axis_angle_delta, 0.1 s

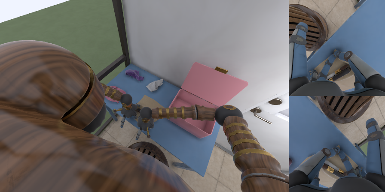R 295 174 807, 0 0 -100, 0 100 0, 0, tips 0 1 177, 121 0 175, 0 20 177, -120 0 175. L 299 337 807, 0 0 -100, 0 100 0, 0, tips 0 1 177, 121 0 175, 0 -19 177, -121 0 175. Base. Head 35 58. Camera 91 44 1684, 43 30 -85, 57 -82 0

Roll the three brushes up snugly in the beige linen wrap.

right position: 0.0 0.0 -0.1; thumb: 0.0 0.3 -0.2; index: 0.0 0.0 0.0; middle: 0.0 -0.8 -0.4; ring: 0.2 0.0 0.1
left position: 0.0 0.0 0.0; thumb: 0.0 -0.4 -0.3; index: -0.4 0.0 0.1; middle: 0.0 0.7 -0.3; ring: 0.4 0.0 0.1
base: 0.0 0.0 0.0
head: -0.1 0.0
